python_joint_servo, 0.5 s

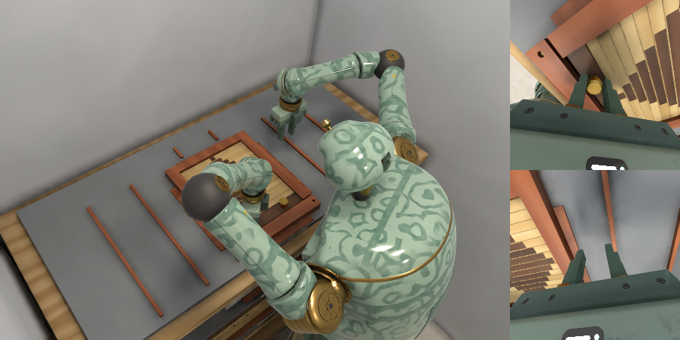R joints 140 65 -122 118 133 -100 100, 459 -315 99, 0 1 -100, -35 -94 -1, 35. L joints 144 5 -124 118 135 -59 132, 388 13 63, 0 0 -100, 45 -89 0, 27. Torso joints 202. Base. Camera 41 663 1137, 31 -58 -76, -85 -52 5
right.servo_j([2.439, 1.129, -2.136, 2.066, 2.330, -1.742, 1.741])
right.gripper.move(0.035)
left.servo_j([2.517, 0.087, -2.165, 2.063, 2.356, -1.021, 2.310])
left.gripper.move(0.027)
torso.move(0.202)
base.move(0.000, 0.000, 0.000)

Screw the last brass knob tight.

right.servo_j([2.440, 1.127, -2.136, 2.066, 2.330, -1.742, 1.743])
left.servo_j([2.297, 0.203, -1.964, 2.068, 2.233, -1.314, 1.418])
left.gripper.move(0.019)
